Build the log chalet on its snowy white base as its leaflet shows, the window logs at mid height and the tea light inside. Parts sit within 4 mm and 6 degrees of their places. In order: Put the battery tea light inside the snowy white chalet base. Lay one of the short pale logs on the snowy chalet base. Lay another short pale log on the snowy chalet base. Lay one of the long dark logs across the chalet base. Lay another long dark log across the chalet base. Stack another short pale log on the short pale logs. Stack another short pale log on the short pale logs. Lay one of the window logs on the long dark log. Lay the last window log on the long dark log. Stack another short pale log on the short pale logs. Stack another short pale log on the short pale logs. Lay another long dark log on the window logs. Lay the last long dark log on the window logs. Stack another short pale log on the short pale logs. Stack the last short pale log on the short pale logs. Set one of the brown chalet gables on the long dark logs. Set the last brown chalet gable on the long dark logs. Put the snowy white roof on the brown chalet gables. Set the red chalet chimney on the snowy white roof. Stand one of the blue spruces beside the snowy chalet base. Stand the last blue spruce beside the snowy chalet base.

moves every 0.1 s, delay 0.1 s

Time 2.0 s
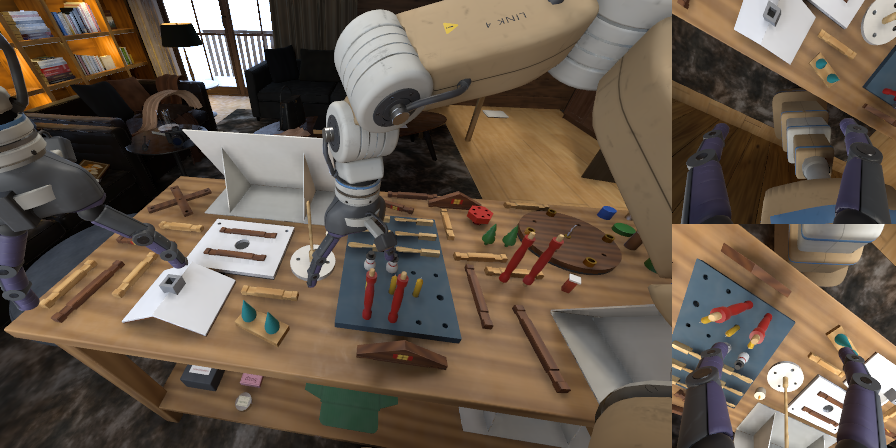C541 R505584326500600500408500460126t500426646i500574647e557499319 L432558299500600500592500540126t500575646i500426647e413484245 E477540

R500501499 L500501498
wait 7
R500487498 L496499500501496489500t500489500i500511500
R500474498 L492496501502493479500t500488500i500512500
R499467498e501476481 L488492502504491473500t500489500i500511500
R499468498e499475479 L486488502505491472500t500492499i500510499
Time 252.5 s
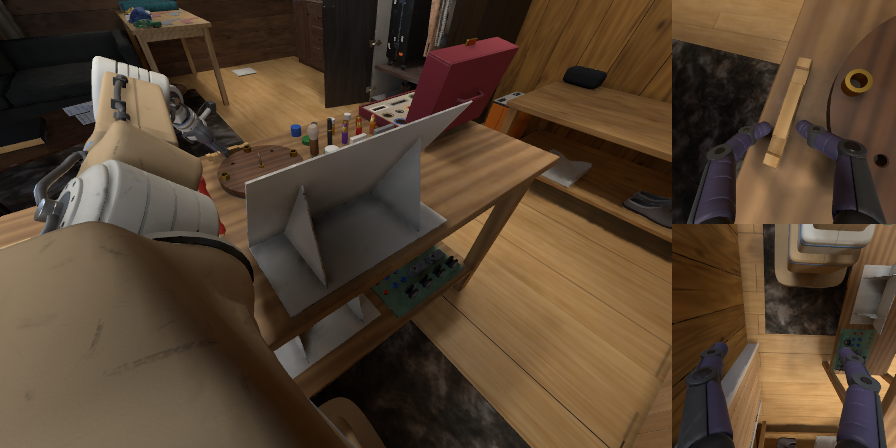C546 R592555242500600500442500582126t500426646i500574647e589486188 L407603436515585551584517448029t500523645i500477647e423535352 E555545

Li500505500
Lt500495500i500505500
Li500502500
Lt500491496i500516494
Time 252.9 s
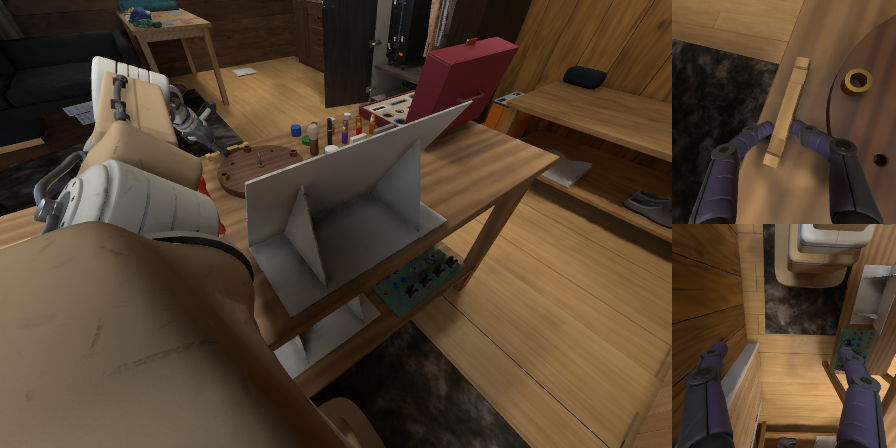C546 R592555242500600500442500582126t500426646i500574647e589486188 L407603436515585551584517448018t500515646i500481647e423535352 E555545

Lt500482492i500527487
Lt500479489i500531483
Lt500480490i500527486
Li500527487
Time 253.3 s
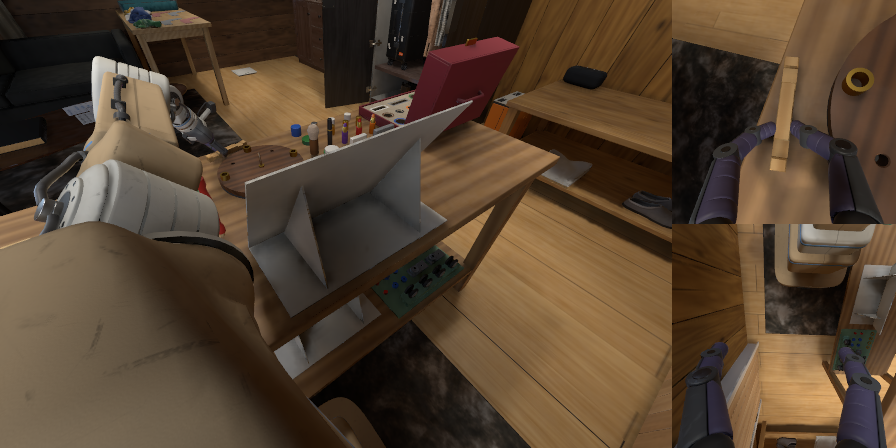C546 R592555242500600500442500582126t500426646i500574647e589486188 L407603436515585551584517448012t500514645i500485645e423535352 E555545

Lt500480490i500528486
Lt500479490
hold
L500500498
L500496498
L501489496t500482492i500525489
L502477489t500488495i500516494
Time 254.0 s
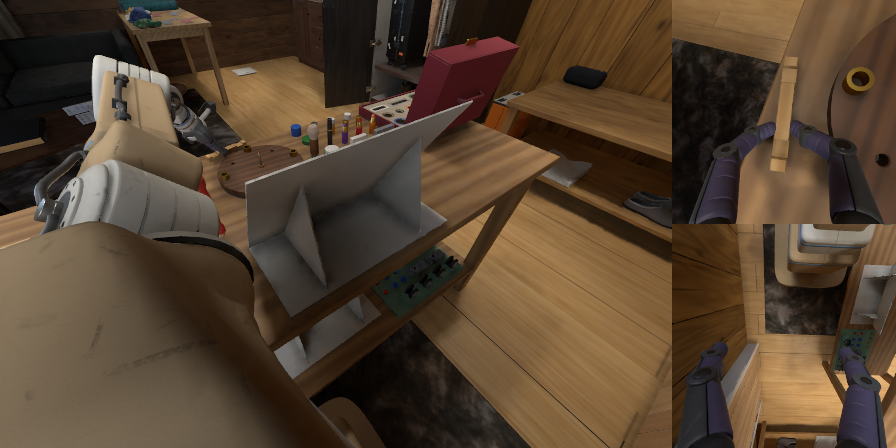C546 R592555242500600500442500582126t500426646i500574647e589486188 L407603436514585551584517448012t500513645i500485645e423534352 E555545

L504467479t500491497i500512496
L505457467i500513495
L505452459t500488495i500516494e536445497
L506450455t500486494i500518493e529443488
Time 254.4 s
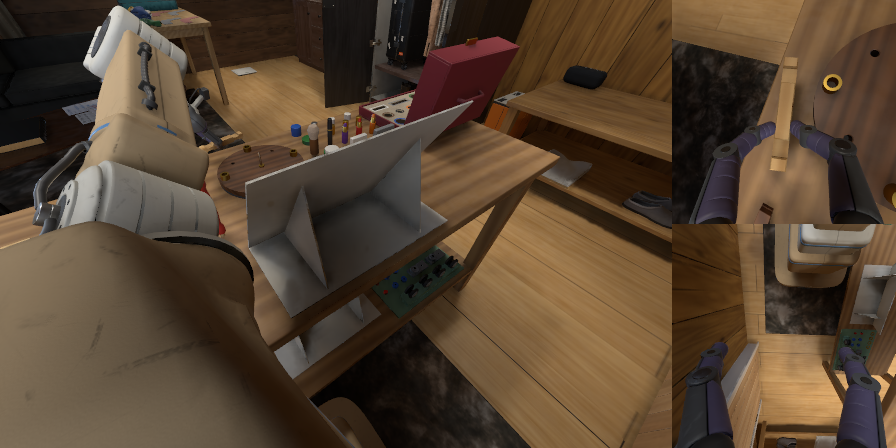C546 R592555242500600500442500582126t500426646i500574647e589486187 L408593431514585551584517448013t500514646i500484646e433520354 E555545

L506453453t500485493i500520491e521445480
L506452452t500484492i500522490e519448475
L506454453t500483492i500524489e516454471
L507454454e514455465
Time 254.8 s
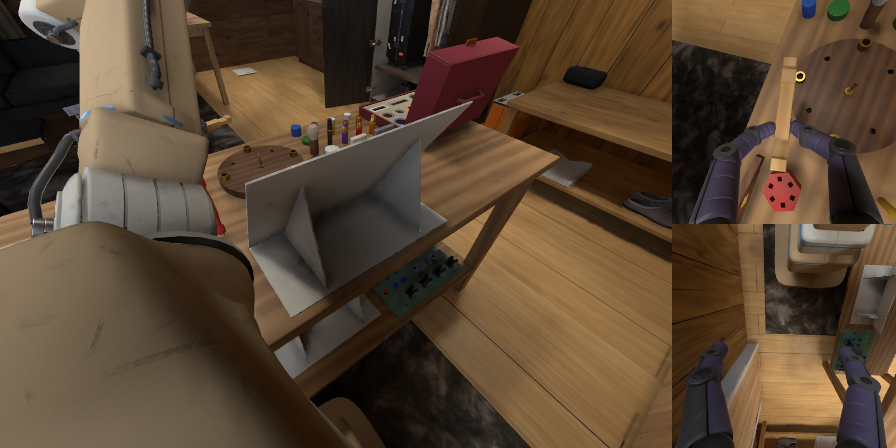C546 R592555242500600500442500582126t500426646i500574647e589486188 L410570411514584552584518449013t500513645i500484646e444498347 E555545

L507454453e513459463
L506455454e512462461
L505460458e509468462
L504470468e507478469
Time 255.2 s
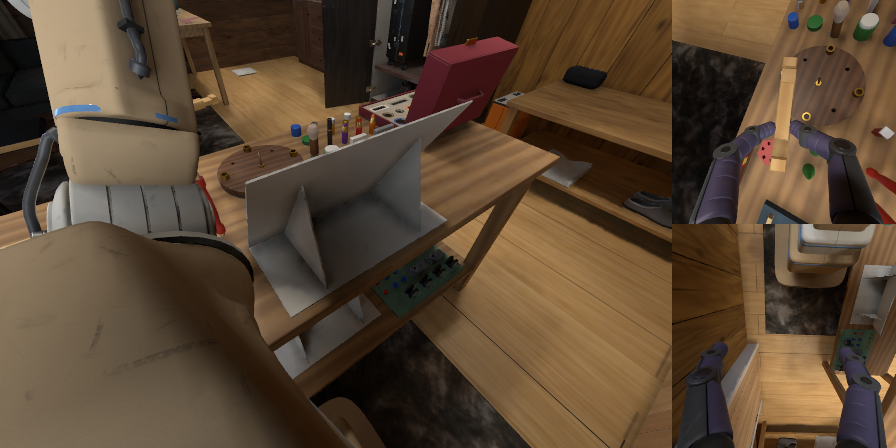C546 R592555242500600500442500582126t500426646i500574647e589486188 L413553395513584552584518449012t500513645i500484646e450481333 E555545

L503480478
L502491488
Lt500486494i500520492
Lt500491497i500512496
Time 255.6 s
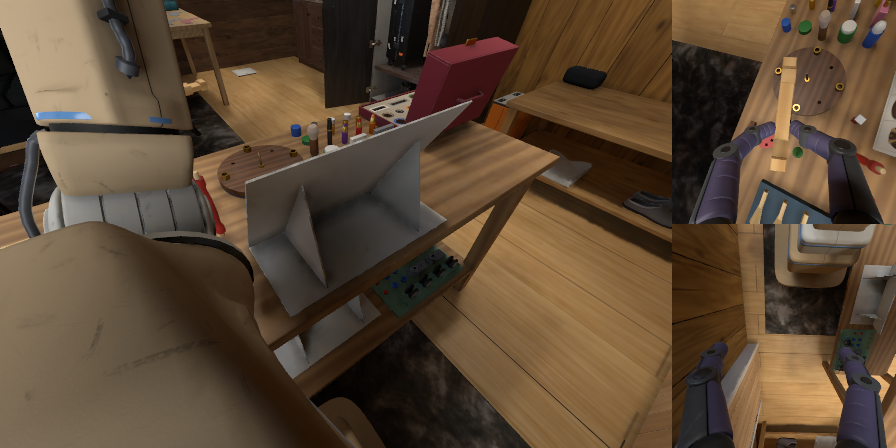C546 R592555242500600500442500582126t500426646i500574647e589486188 L414541384514585551584518448012t500513645i500484646e452475325 E555545

Lt500493497i500509497
hold
hold
L499501499
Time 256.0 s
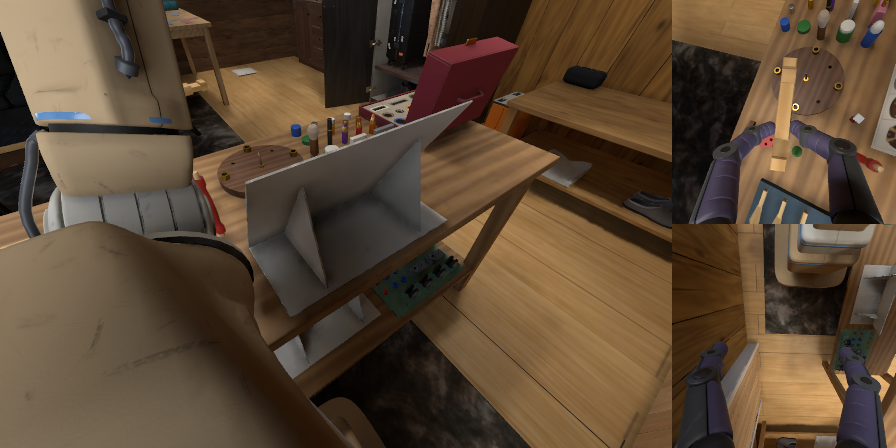C546 R592555242500600500442500582126t500426646i500574647e589486188 L415541383514585551584517448014t500514646i500484646e452475324 E555545

hold
hold
hold
hold
B498500500
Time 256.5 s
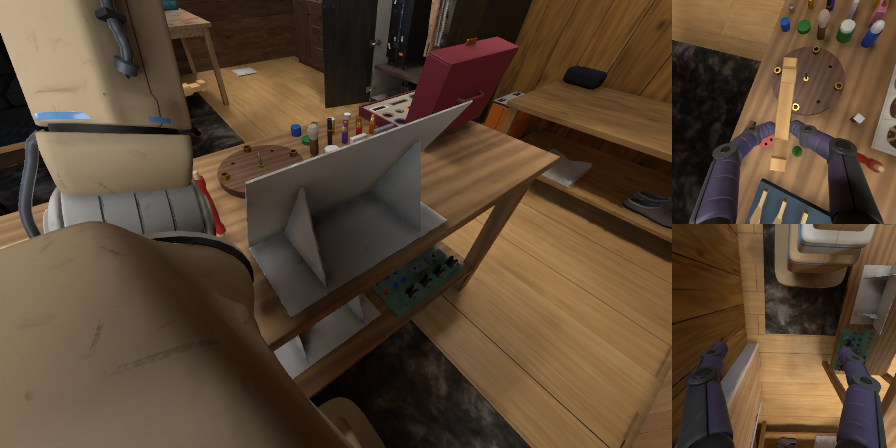C546 R592555242500600500442500582126t500426646i500574647e589486188 L414541384514585551584517448014t500514646i500484646e452475324 E555545

B493500500
B487499500
B481499501
B476499501
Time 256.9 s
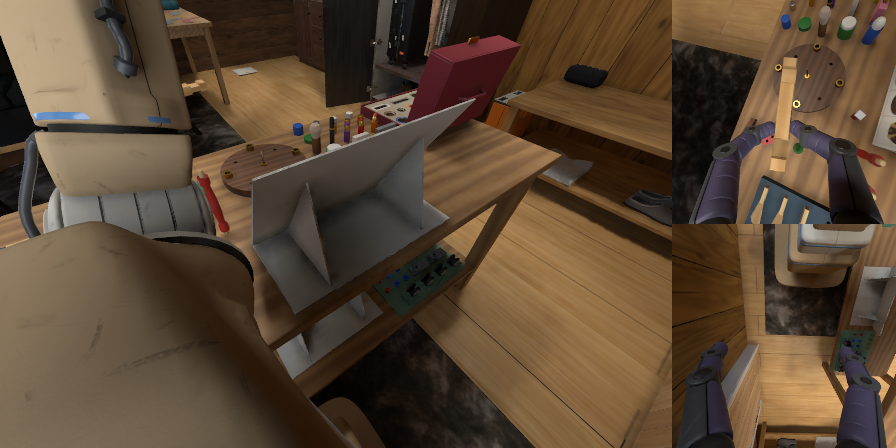C546 R591555242500600500442500582126t500426646i500574647e588486187 L414541383514585551584517448014t500514646i500484646e451475324 E555545

B469498501
B465498501
B459498501
B454498501
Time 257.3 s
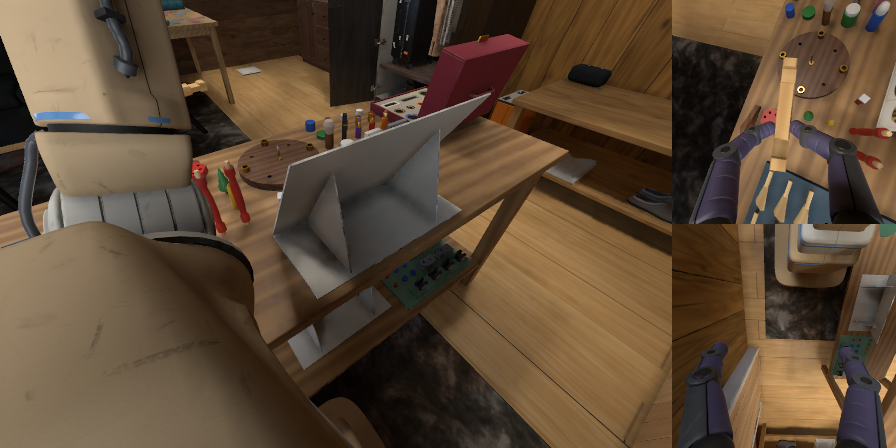C546 R591555242500600500442500582126t500426646i500574647e590486189 L414541383514585551584517448014t500514646i500484646e453475325 E555545

B450497501
B445497501
B441497501
B438497502
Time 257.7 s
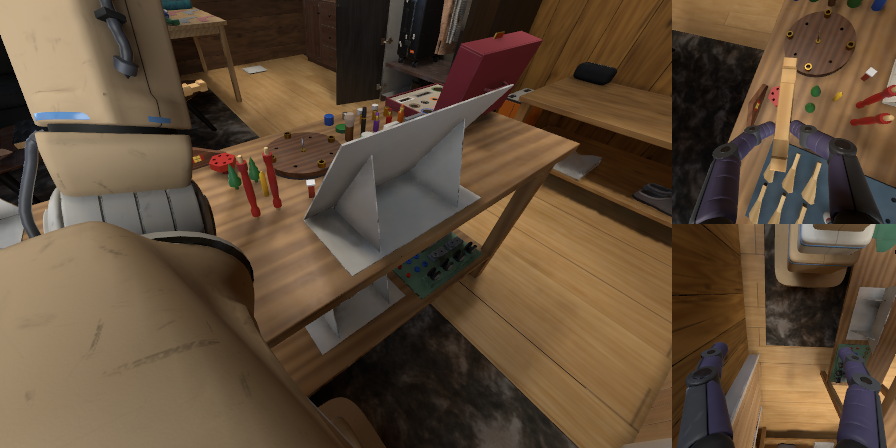C546 R591555242500600500442500582126t500426646i500574647e591486189 L414541383514585551584517448014t500514646i500484646e454475326 E555545

B435497502
B430496502
B428496502
B426496502
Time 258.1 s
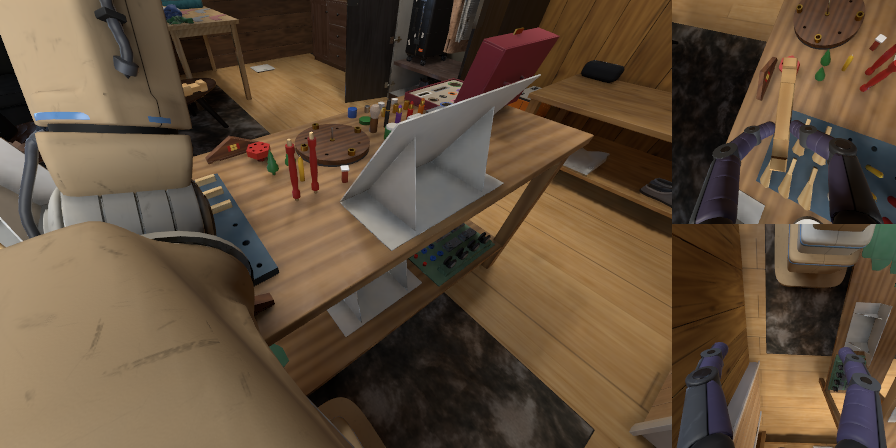C546 R591555242500600500442500582126t500426646i500574647e592486190 L414541383514585550584517448014t500514646i500484646e454475327 E555545

B425496502
B422496502
B422496502
B421496502
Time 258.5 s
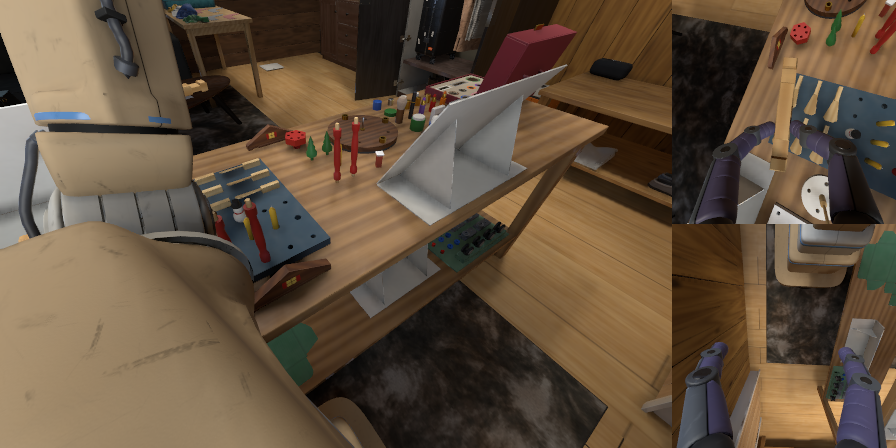C546 R592555242500600500442500582126t500426646i500574647e592486190 L414541383514585551584517448014t500514646i500484646e455475327 E555545

B422496502
B423496502
B422496502
B422496502
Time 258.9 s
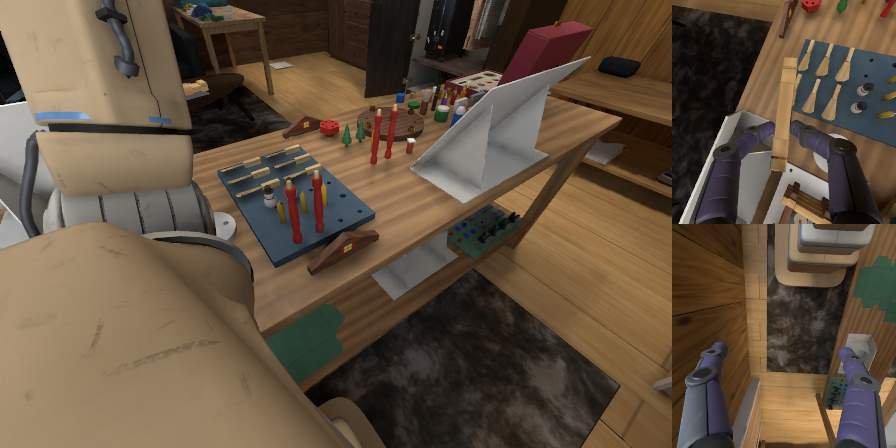C546 R592555242500600500442500582126t500426646i500574647e592486190 L414541384514585550583517448014t500514646i500484646e455475327 E555545

B425496502
B427496502
B428496502
B432496502
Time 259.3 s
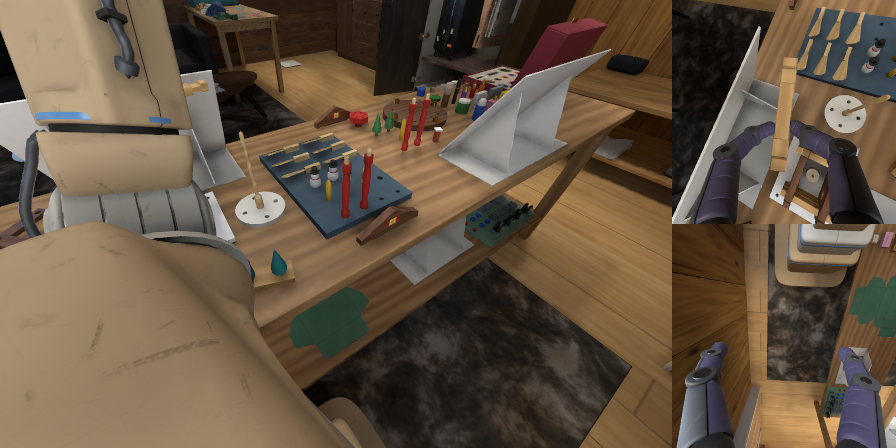C546 R592555242500600500442500582126t500426646i500574647e592486190 L415541384514585551583517448014t500514646i500484646e455475327 E555545

B434497502
B438497501
B441497501
B445497501
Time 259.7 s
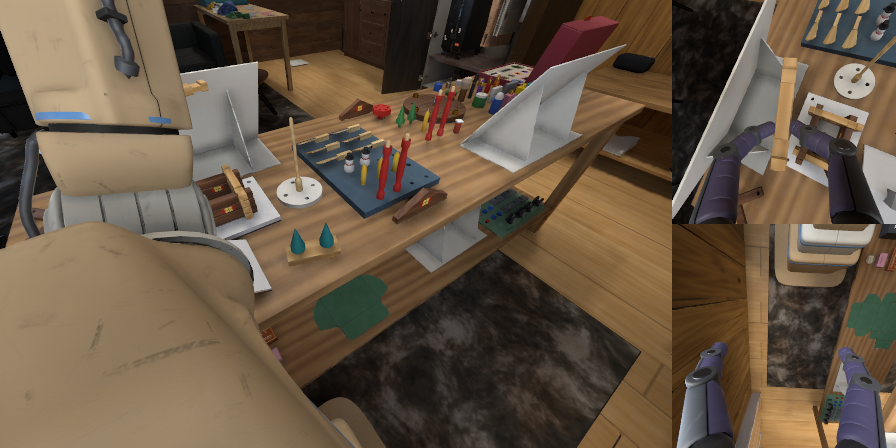C546 R592555242500600500442500582126t500426646i500574647e591486190 L415541384514585551584517448014t500514646i500484646e454475327 E555545

B449498502
B455498501
B460498501
B465498501
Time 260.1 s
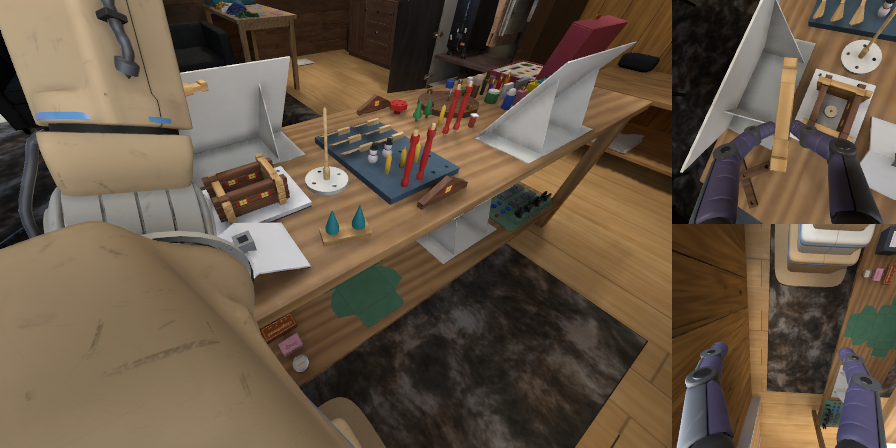C546 R592555243500600500442500582126t500426646i500574647e591486190 L415541384514585551584517448014t500514646i500484646e454475326 E555545

B470498501
B476498501
B481499500
B487500500
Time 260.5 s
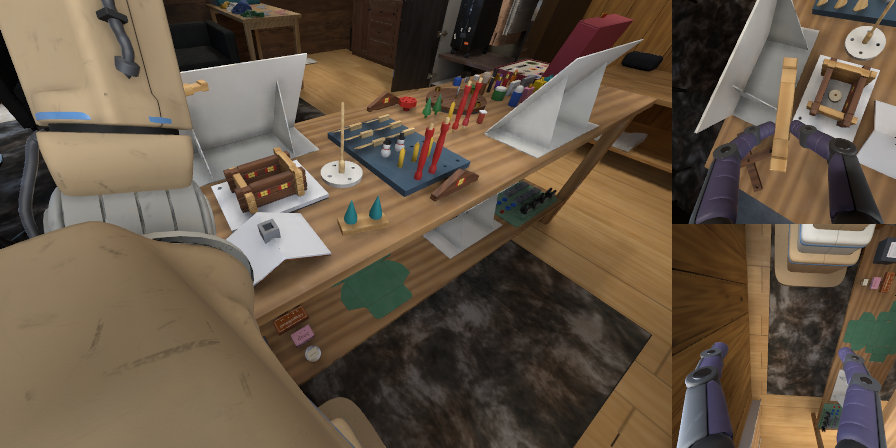C546 R592555242500600500442500582126t500426646i500574647e590486189 L415541384514585551584517448014t500514646i500484646e453475326 E555545

B493500500
hold
hold
hold
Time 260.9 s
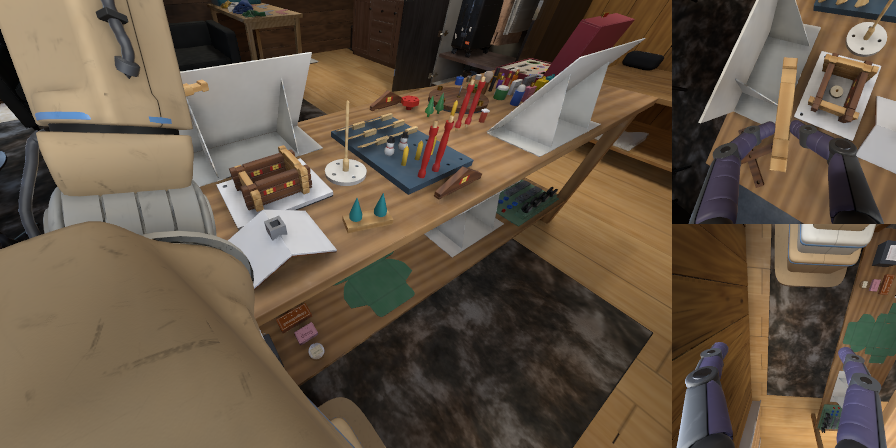C546 R592555242500600500442500582126t500426646i500574647e589486188 L415541384514585551583517448014t500514646i500484646e452475325 E555545

hold
L499497498
L501494498500498500500
L507496497499493499500
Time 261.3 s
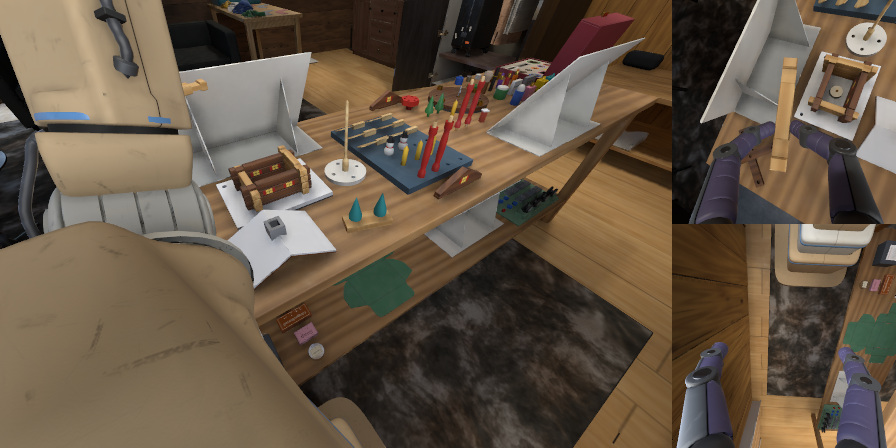C546 R592555242500600500442500582126t500426646i500574647e589486188 L414540384514585551584517448014t500514646i500484646e452475324 E555545

L513503496497487498500
L521515495495478497500
L527527495495470497500t500491496i500511496
L532536494496466497500t500489495i500514495
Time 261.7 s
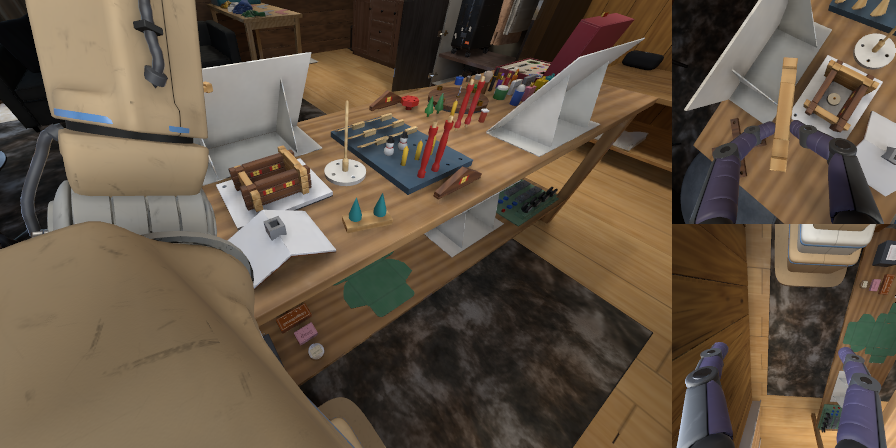C546 R592555242500600500442500582126t500426646i500574647e589486188 L421544383505587549594512469014t500514646i500484646e462475325 E555545

L533540493498464497500t500487495i500516494
L532542492499463497500t500486493i500519492
L533542492501463498500t500484493i500522491
L533542493503464498500t500483492i500524489e564545490
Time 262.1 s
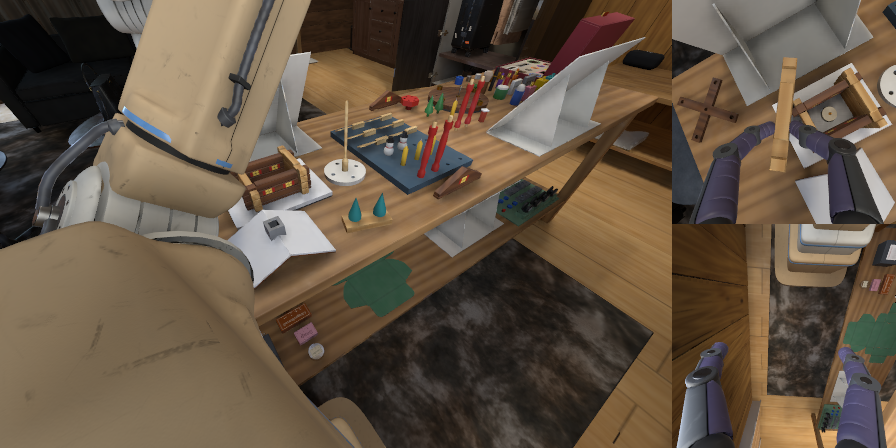C546 R592555242500600500442500582126t500426646i500574647e588486188 L432558381487588545599508512013t500513645i500484646e489486329 E555545

L530540493505466499500e555547485
L524538493505472499500t500484492
L518533495505479499500
L511524497503487499500
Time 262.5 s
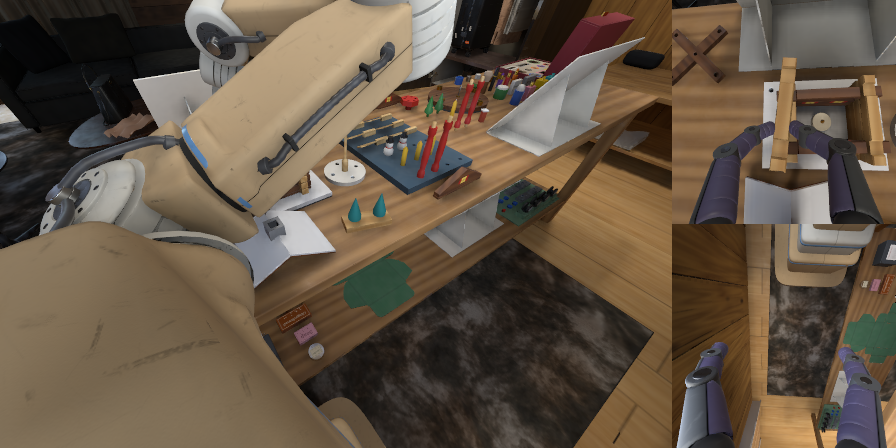C546 R591555242500600500442500582126t500426646i500574647e588486188 L444576378467586539581505559012t500513645i500484646e512505326 E555545

L505514498
L501506498500499500500t500487494i500520492
Lt500492497i500513496
Lt500493497i500510497
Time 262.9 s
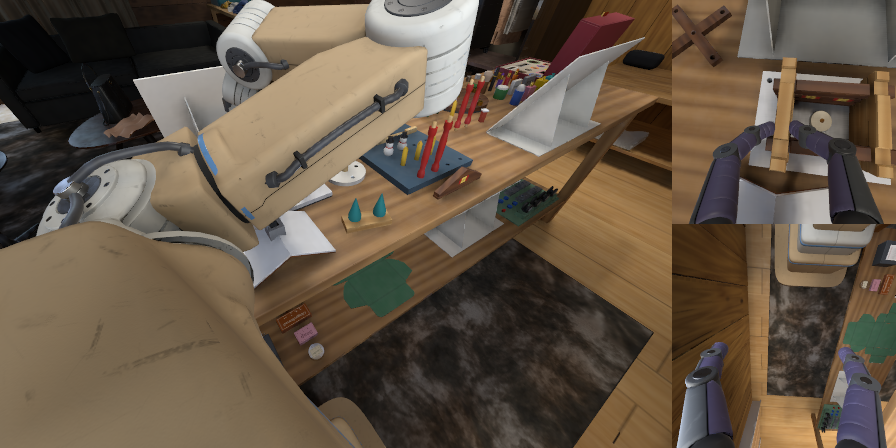C546 R591555242500600500442500582126t500426646i500574647e588486188 L446581377464586537576503565013t500513645i500484646e517513324 E555545

hold
Lt500493497
hold
L499501500
hold
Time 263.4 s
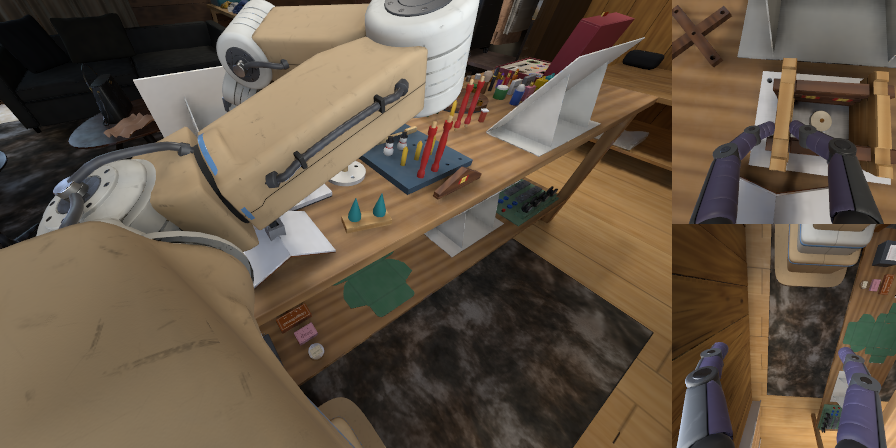C546 R591555242500600500442500582126t500426646i500574647e588486188 L446581378464586537576503565014t500513645i500483646e517513324 E555545

hold
L499500499
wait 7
L500502499
L500504498500499502500
L501505498499499503500
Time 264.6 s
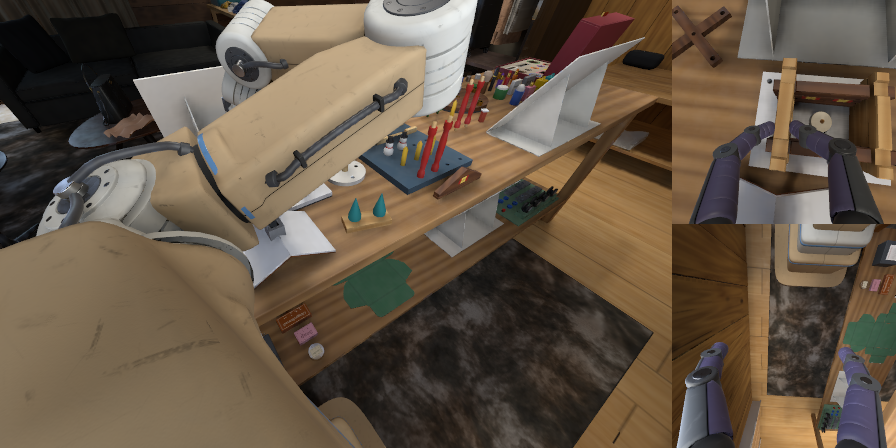C546 R591555242500600500442500582126t500426646i500574647e588486188 L446581378464586537576503565014t500513645i500483646e516513324 E555545

L501506498
L500506499500500501500
L499506499
L499506499
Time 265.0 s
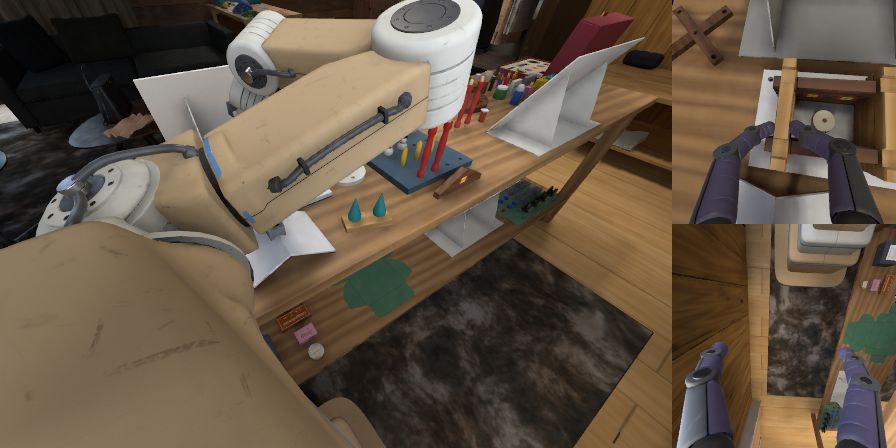C546 R591555242500600500442500582126t500426646i500574647e588486188 L446583377461585536575506566014t500513645i500483646e518517324 E555545

L499507499
L499506499
hold
hold
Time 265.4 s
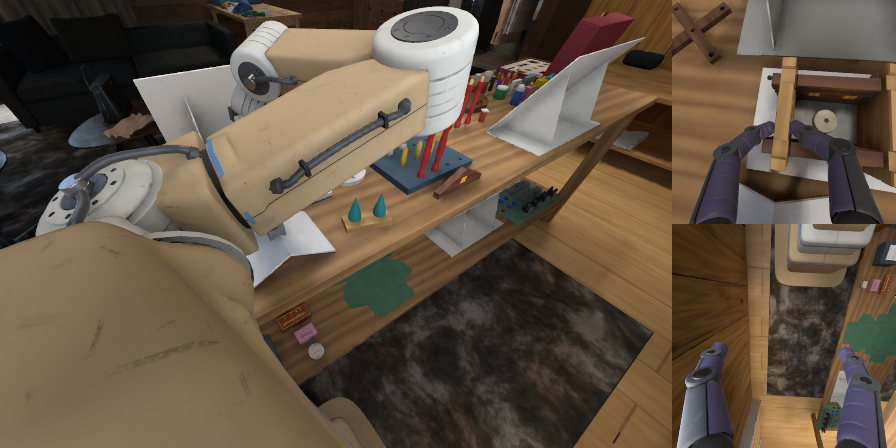C546 R591555242500600500442500582126t500426646i500574647e588486188 L446586378461585536575506566014t500513645i500483646e518519324 E555545

Lt500491496i500513495
L500501499500501500500t500493497i500510496
L501501500
L501501500499501500500
hold
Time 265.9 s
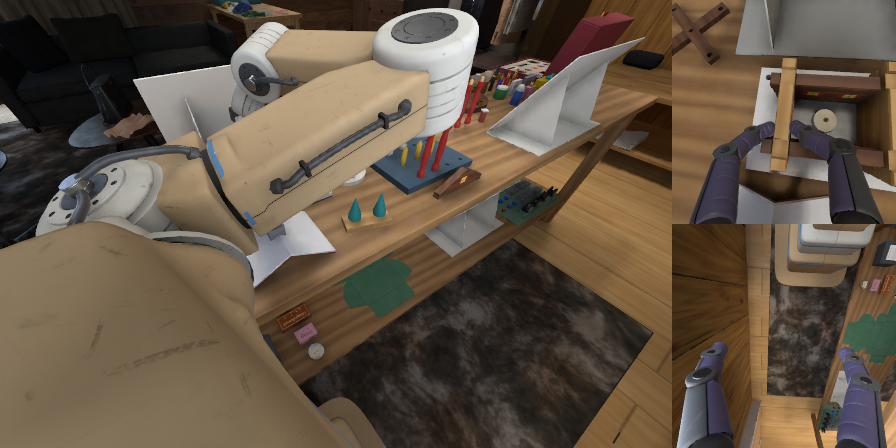C546 R591555242500600500442500582126t500426646i500574647e588486188 L446586378461585537576506565014t500514645i500483646e519519324 E555545

Lt500492497i500511496
hold
Lt500494497i500509497
Lt500498499i500504499
Lt500501500i500499500
Lt500503500i500497500
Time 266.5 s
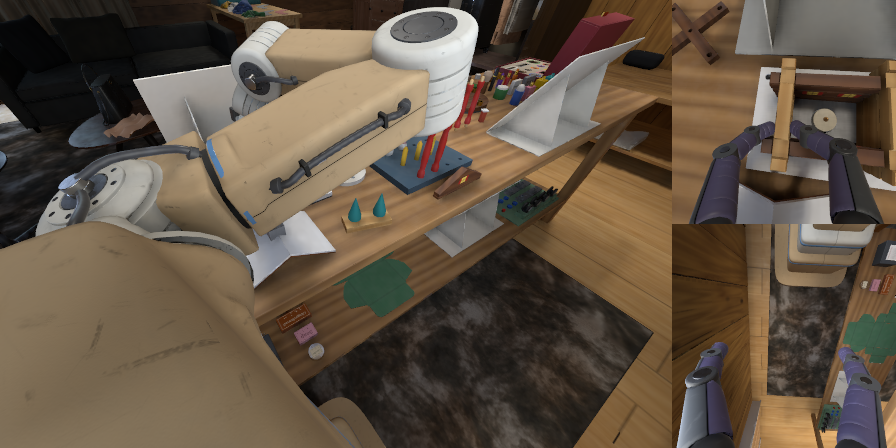C546 R591555242500600500442500582126t500426646i500574647e588486188 L447586378461585536576507565015t500514645i500483646e518519324 E555545

Lt500505500i500495500
Lt500509500i500493500
Lt500507500i500496500
hold
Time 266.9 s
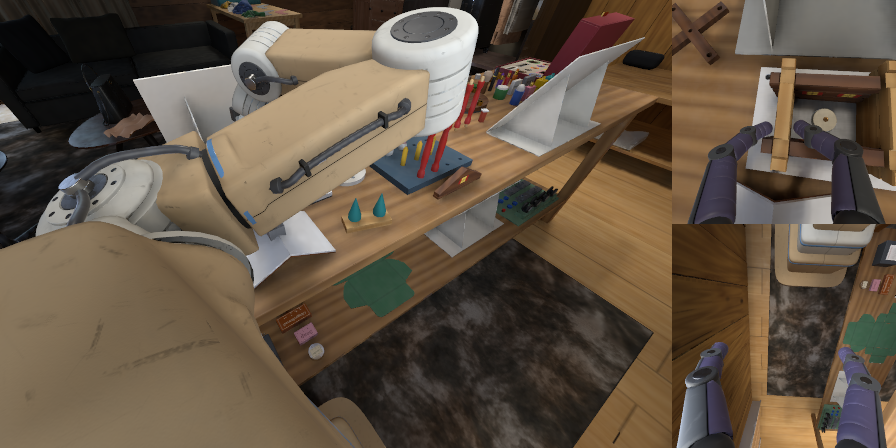C546 R591555242500600500442500582126t500426646i500574647e588486188 L447586378461585536576507565027t500521646i500478646e518519324 E555545

hold
L499496499
L498489500
L493476505
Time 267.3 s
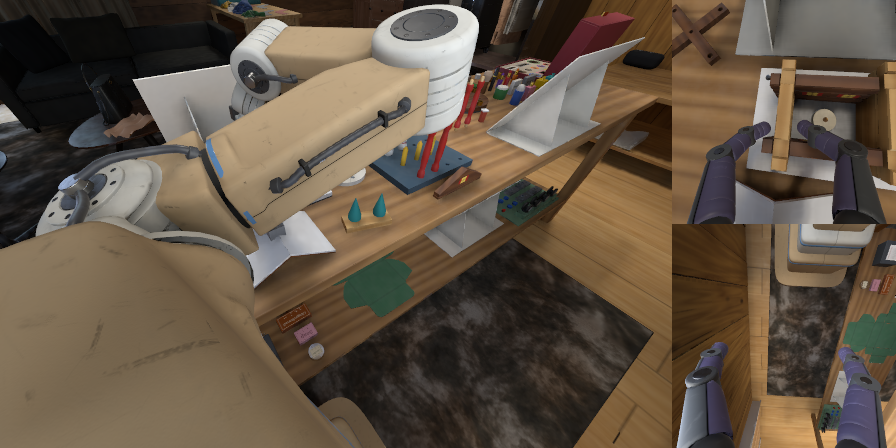C546 R591555242500600500442500582126t500426646i500574647e588486188 L446585378462585536576507565030t500524646i500477646e518518324 E555545

L486464510
L478457515
L473455519e473465511
L475464517e476472509
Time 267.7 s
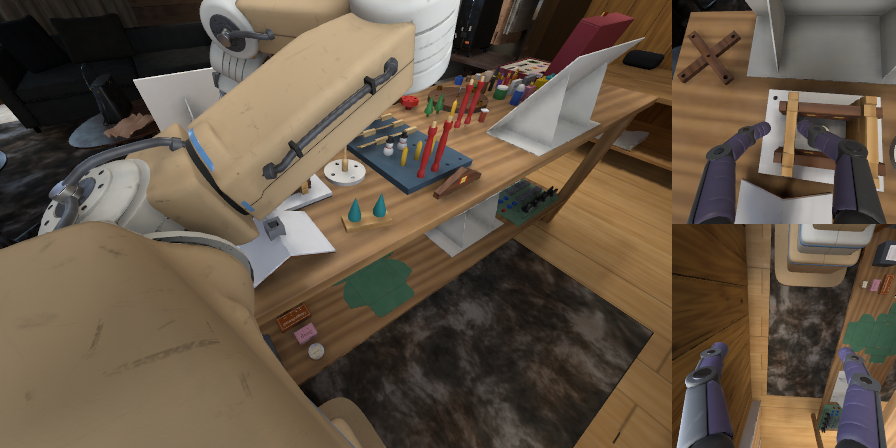C546 R591555242500600500442500582126t500426646i500574647e588486188 L440570383462585536576507565030t500524646i500477646e513509326 E555545

L482476512e483482505
L491488506
hold
hold
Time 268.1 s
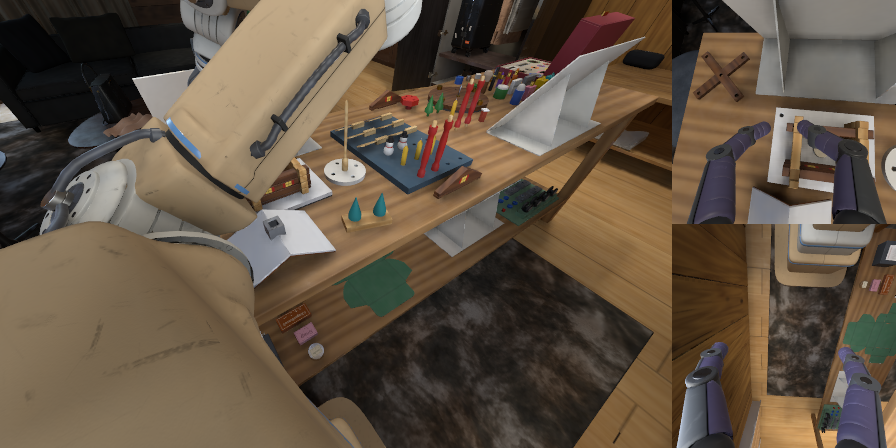C546 R591555242500600500442500582126t500426646i500574647e588485188 L434560388462585536576507565030t500524646i500477646e505500330 E555545

L500500498
hold
B501500500
B503500500
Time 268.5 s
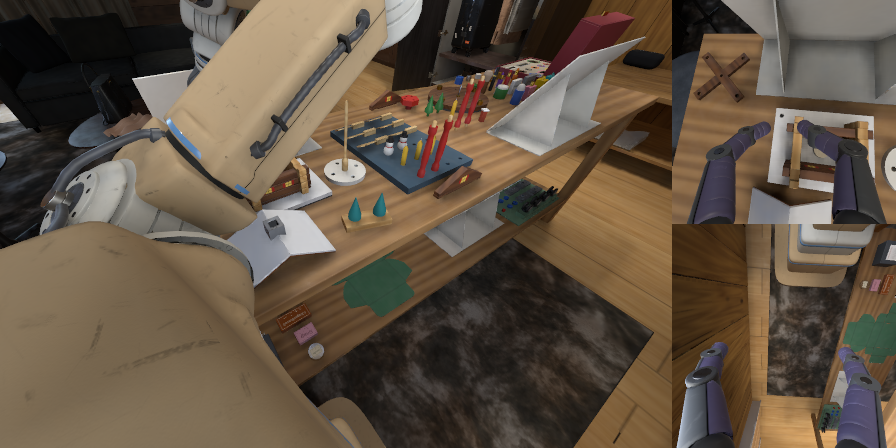C546 R591555242500600500442500582126t500426646i500574647e588485188 L434560387462585536576507565030t500524646i500477646e505500329 E555545

B506500500
B509501500
B513501499
B516501499
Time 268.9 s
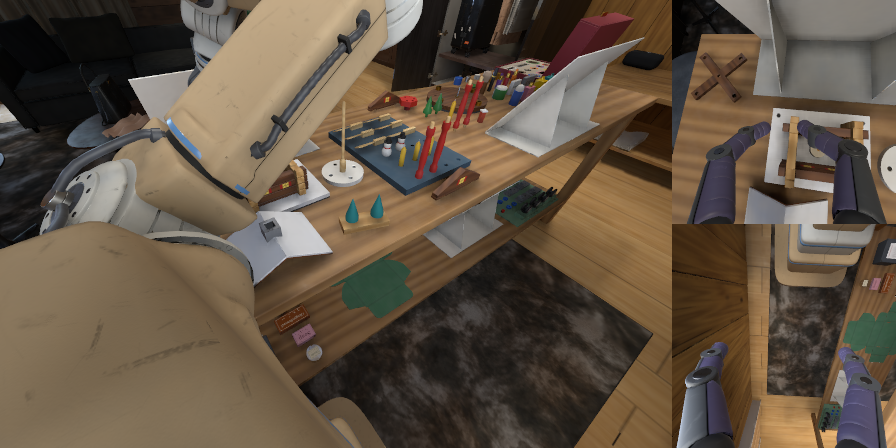C546 R591555242500600500442500582126t500426646i500574647e588486188 L434560388462585536576507565030t500524646i500477646e504500329 E555545

B518501499
B521501499
B524501499
B527502499
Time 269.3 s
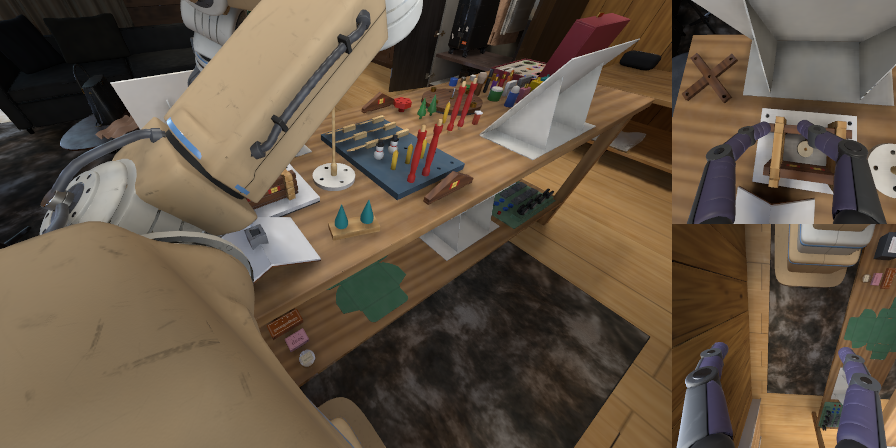C546 R591555242500600500442500582126t500426646i500574647e588486187 L434560388462585536576507565030t500524646i500477646e504500329 E555545

B529502499
B531502499
B534502499
B537502499
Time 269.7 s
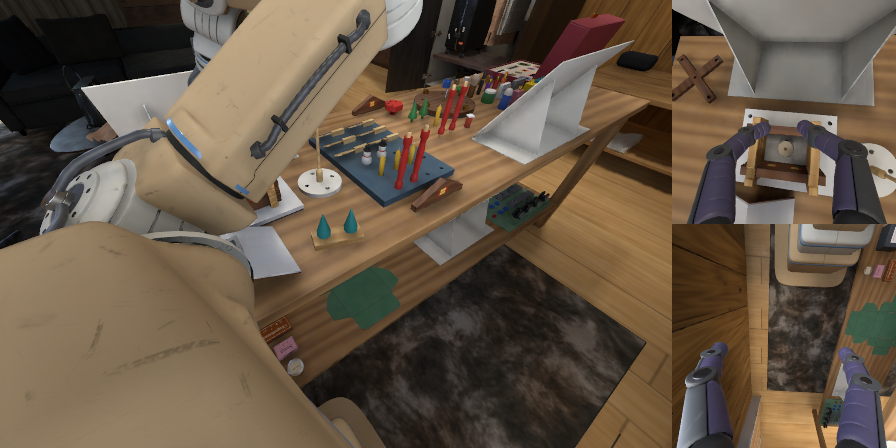C546 R591555242500600500442500582126t500426646i500574647e587486187 L434560388462585536576507565030t500524646i500477646e503500328 E555545

B539502499
B540502498
B542502498
B544503498
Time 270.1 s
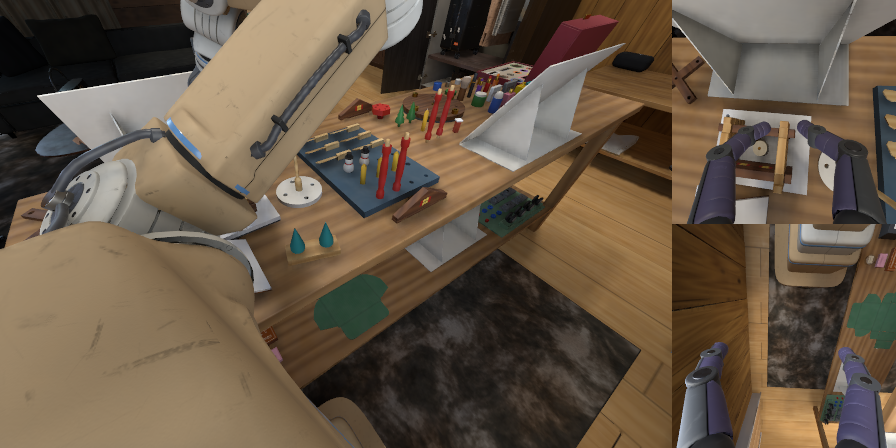C546 R591555242500600500442500582126t500426646i500574647e587486187 L434560388461585536576507565030t500524646i500477646e503500328 E555545

B546503499
B546503499
B549503498
B550503498
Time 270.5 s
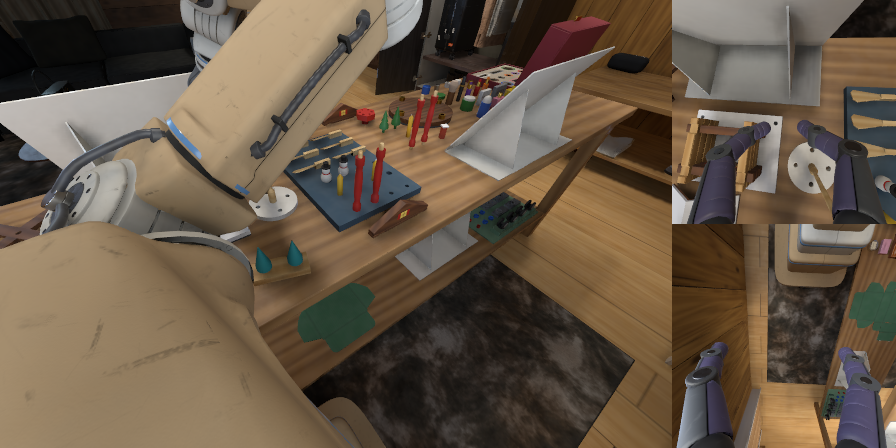C546 R591555242500600500442500582126t500426646i500574647e586485186 L434560387461585536576507565030t500524646i500477646e503500328 E555545

B552503498
B552503498
B552503498
B553503498
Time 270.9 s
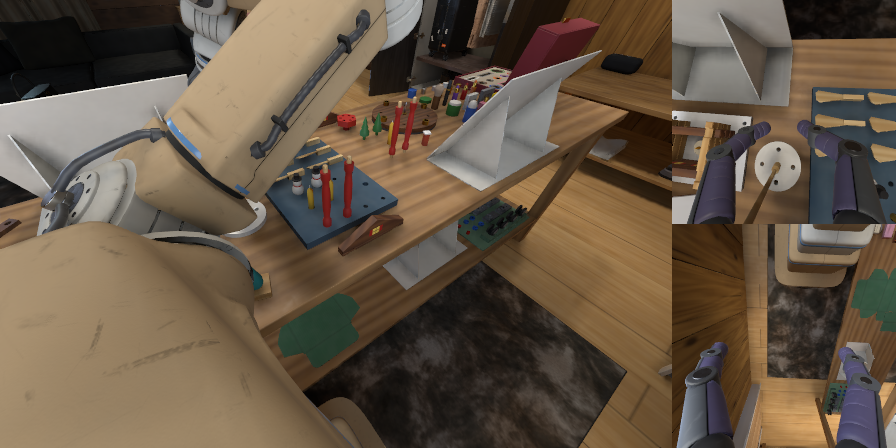C546 R591555242500600500442500582126t500426646i500574647e586486186 L434560387462585536576507565030t500524646i500477646e502500328 E555545

B552503498
B554503498
B553503498
B555503498
